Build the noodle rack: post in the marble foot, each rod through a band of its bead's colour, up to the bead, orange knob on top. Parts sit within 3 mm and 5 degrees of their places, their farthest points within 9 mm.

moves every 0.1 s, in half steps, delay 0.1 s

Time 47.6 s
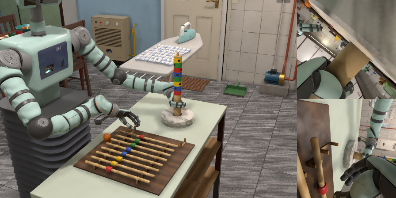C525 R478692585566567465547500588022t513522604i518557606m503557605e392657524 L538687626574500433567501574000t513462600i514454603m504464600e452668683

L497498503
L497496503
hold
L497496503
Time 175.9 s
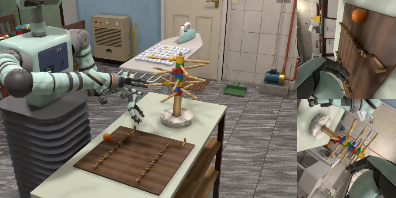C525 R489636559593530477523503597080t512490603i518588605m503590605e389602501 L481692602555581481529503596050t513492605i518429605m504429605e422685681

R497498490502504499500 L424496459512498538500e532492475
L422496458510498537500e531492473
L420496460510496537500e536488476
R497496503500500500500 L420496460512496538500e530488469
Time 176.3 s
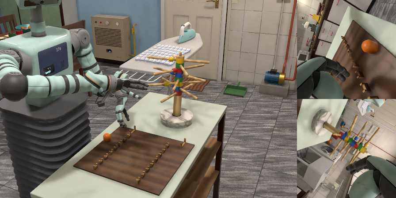C525 R488636555591531474527500596080t512490603i518588605m503590605e387604500 L464692593531594490526502597050t513492605i518429605m504429605e428683676

L425496461511498536500e530488468
L433496467508498531500e528488475
L453498477505498522500
L473498488502500514500
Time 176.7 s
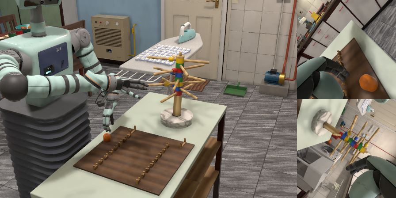C525 R488636555591531474527500596080t512490603i518588605m503590605e387604500 L447692585507600499523500597050t513492605i518429605m504429605e434681670

L487498498
L496496501501500502500
hold
hold
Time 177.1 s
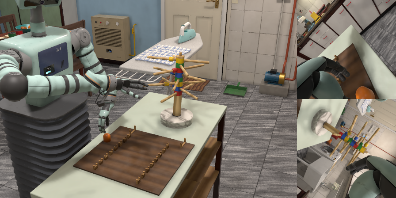C525 R488636555591531474527500596080t512490603i518588605m503590605e387604500 L444692583500600501523499597050t513492605i518429605m504429605e435680668

hold
hold
R501496504 L501500504
hold
hold
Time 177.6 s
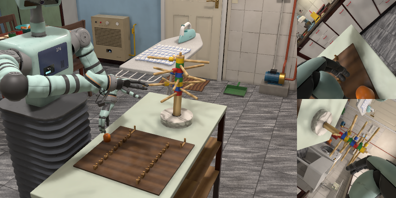C525 R488636556591531474527500596080t512490603i518588605m503590605e387604500 L444692583500600501523499597050t513492605i518429605m504429605e435680668

hold
hold
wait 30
L501504502t500498500i500501500
L501514502t500494500i500504500m500502500
